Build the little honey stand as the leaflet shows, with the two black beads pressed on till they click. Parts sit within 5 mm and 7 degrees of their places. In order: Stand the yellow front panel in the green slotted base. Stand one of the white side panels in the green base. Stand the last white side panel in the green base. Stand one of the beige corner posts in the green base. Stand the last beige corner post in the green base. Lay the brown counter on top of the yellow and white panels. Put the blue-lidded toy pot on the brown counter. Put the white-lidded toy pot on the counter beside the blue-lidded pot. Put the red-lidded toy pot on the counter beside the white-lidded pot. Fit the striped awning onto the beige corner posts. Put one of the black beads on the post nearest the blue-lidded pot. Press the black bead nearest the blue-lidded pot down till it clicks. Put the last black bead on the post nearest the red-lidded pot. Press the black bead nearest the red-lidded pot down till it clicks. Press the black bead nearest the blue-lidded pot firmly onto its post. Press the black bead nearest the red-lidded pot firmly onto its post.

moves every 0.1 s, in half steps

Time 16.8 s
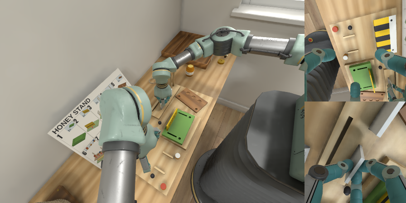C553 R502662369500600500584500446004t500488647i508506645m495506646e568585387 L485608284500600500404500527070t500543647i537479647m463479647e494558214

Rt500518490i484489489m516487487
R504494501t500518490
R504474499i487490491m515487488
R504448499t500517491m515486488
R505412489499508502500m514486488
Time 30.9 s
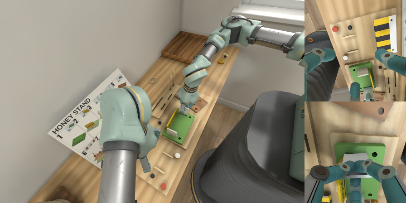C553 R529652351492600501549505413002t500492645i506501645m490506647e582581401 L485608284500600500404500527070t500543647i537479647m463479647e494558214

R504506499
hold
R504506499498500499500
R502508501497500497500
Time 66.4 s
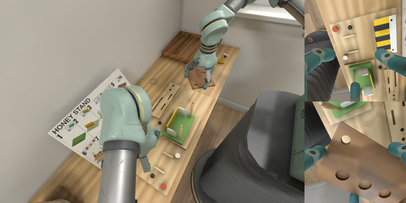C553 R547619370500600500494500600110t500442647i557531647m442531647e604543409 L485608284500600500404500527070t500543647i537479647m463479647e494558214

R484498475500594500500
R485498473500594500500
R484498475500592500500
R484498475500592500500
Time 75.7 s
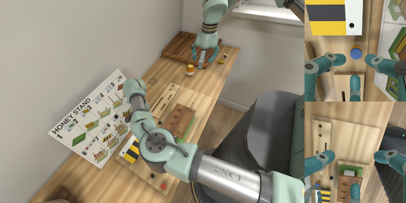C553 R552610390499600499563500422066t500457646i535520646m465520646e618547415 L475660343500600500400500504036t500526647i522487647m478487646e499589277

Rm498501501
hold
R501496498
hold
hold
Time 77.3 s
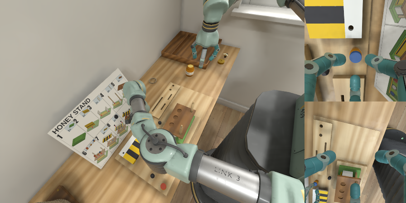C553 R552609391500600500565500424069t500458647i537522646m463521647e618546415 L474664343500600500400500504036t500526647i522487647m478487646e500591277

L499558496t500496500i496502500m503502500
L501542496t500495500m504502500
L503524497t500495500i496502500m504502500
L502508499499500502500t500495500i496502500m504502500
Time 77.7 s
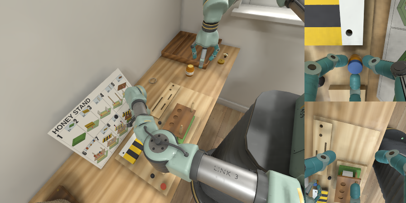C553 R552609391500600500565500424069t500458647i537522646m463521647e618546415 L474670343500600500400500504027t500521647i519489647m481489646e501595279

Lt500495500i496502500m504503500
Lt500495500i496502500m504503500
Lt500495500i495503500m504503500
Lt500498499i497502499m502501499
Lt500495497i493504496m507504496
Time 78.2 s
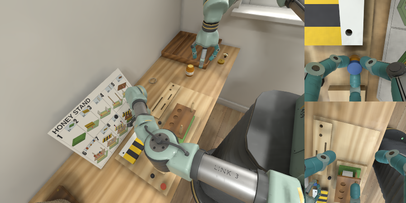C553 R552609391500600500565500424069t500458647i537522646m463521647e618546415 L474670343500600500400500504020t500517647i516491648m484490647e502595279

Lt500492496i489506494m511506494
Lt500491496i489506494
Lt500492496
hold
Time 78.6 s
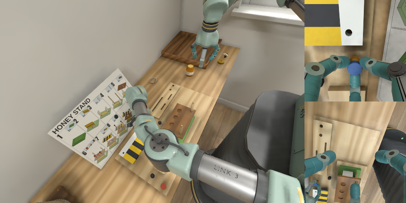C553 R552609391500600500565500424069t500458647i537522646m463521647e618546415 L474671343500600500400500504019t500516646i515491646m484491646e502596279

L501494496
L502478494
L504456495
L513426491500508500500
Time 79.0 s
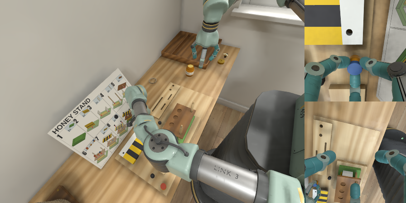C553 R552609391500600500565500424069t500458647i537522646m463521647e618546415 L474669343500600500400500504019t500516646i515491646m484491646e501594279

L526404489500516500500
L550394477500532500500
L573398469500546500500
L593412458501560498500
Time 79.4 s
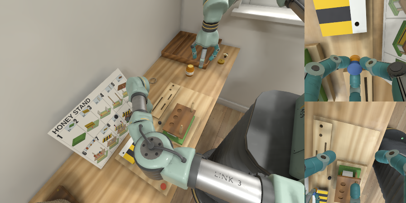C553 R552609391500600500565500424069t500458647i537522646m463521647e618546415 L480654340499600500402499517019t500516646i515491646m484491646e496585272

L607424454501568498500
L614430450499574498500
L616434450498576499500
L612440451498574499500e490464468
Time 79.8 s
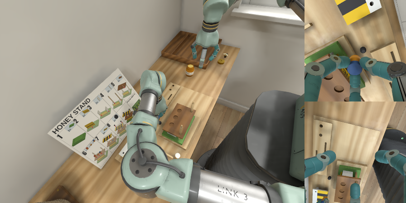C553 R552609391500600500565500424069t500458647i537522646m463521647e618546415 L496643334499600500415499552019t500516646i515491646m484491646e493577263

L604452455498568499500
L576482466501550498500
L548508478501530498500
L522518490501514498500
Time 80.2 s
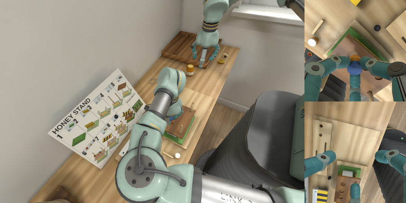C553 R552609391500600500565500424069t500458647i537522646m463521647e618546415 L509638328499600500435499576019t500516646i515491646m484491646e492574260

hold
hold
hold
hold
L503510497
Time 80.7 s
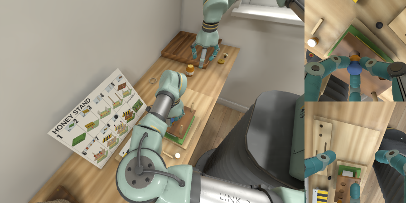C553 R552609391500600500565500424069t500458647i537522646m463521647e618546415 L510640328500600500436500577019t500516646i515491646m484491646e492575260

L503520497
L503526497
L503520497
Lt500493497m510507494
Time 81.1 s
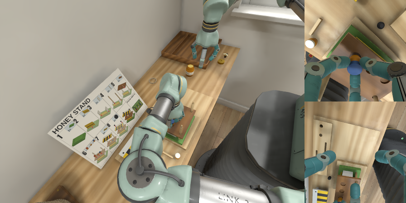C553 R552609391500600500565500424069t500458647i537522646m463521647e618546415 L511644328500600500436500577019t500516646i515491646m484491646e492578260

hold
L501500498
hold
L501498498
hold
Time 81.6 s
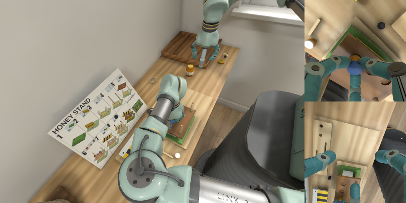C553 R552609391500600500565500424069t500458647i537522646m463521647e618546415 L511644328500600500436500577018t500517646i515491646m484491646e492578260

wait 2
L501500496
L501504496
L501510496
L501512498
L501510498
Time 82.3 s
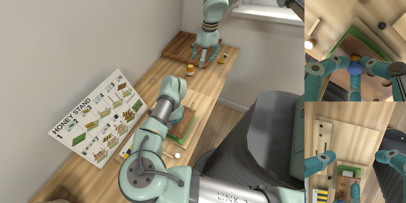C553 R552609391500600500565500424069t500458647i537522646m463521647e618546415 L511646327500600500436500577018t500517646i515491646m484491646e492579260

hold
hold
hold
Lm511505495
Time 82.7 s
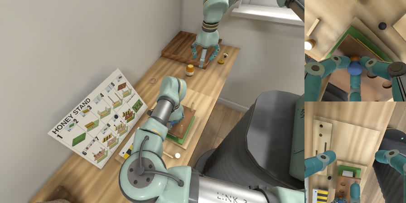C553 R552609391500600500565500424069t500458647i537522646m463521647e618546415 L511647327500600500436500577018t500517646i515491646m484491646e492579260

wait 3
L501500498
hold
hold
L501498498t500496498i494503497m506503497
L501496498t500499500i499500500m501500500
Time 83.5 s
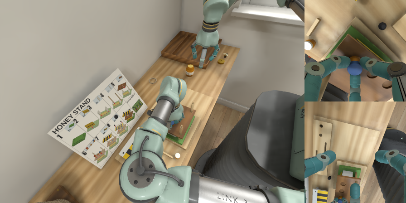C553 R552609391500600500565500424069t500458647i537522646m463521647e618546415 L511647328500600500436500577020t500517646i516491647m484490646e492580260

Lt500501500i501499500m499499500
L502490499t500503500i502499500m498499500
L502472499t500504500i503498500m497498500
L502446499t500507500i505497500m495497500
L503410497m496498500
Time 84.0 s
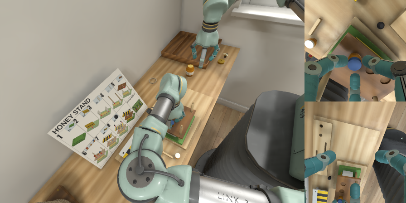C553 R552609391500600500565500424069t500458647i537522646m463521647e618546415 L511642328500600500436500577030t500523646i519489647m480488646e492578260

L503382490
L506372471i502499500
L511384441500502500500t500501500m499500500
L516432407498504499500
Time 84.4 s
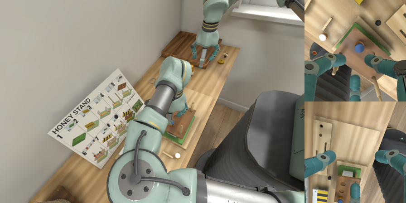C553 R552609391500600500565500424069t500458647i537522646m463521647e618546415 L511624323500600501437499577034t500525646i522487647m478487646e491566257

L520488381
L520542373498504499500
L518578378500504500500
L517608399
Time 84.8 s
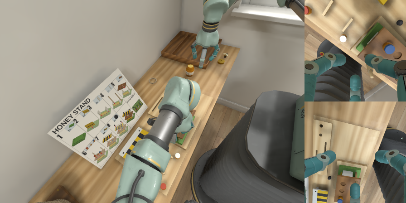C553 R552609390500600500565500424069t500458647i537522646m463521647e618546415 L514630305499600500438500579035t500526646i522487647m478487646e490567241

L514626421
L510638449
L508638473
L506618487
